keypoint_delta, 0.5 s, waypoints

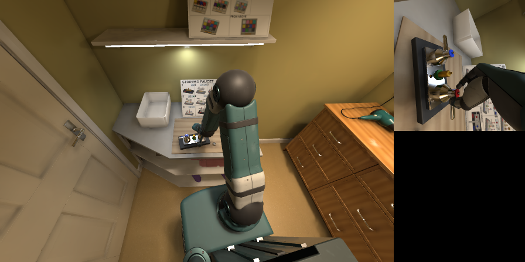R 28 711 551, 31 90 31, -71 0 70, 14, tips 14 26 125, 15 67 125, 6 43 74. Base. Head -12 52. Camera 821, 0 78 62, 100 0 0

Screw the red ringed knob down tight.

R502498505492503494503503486t500503499i500493500m500500500
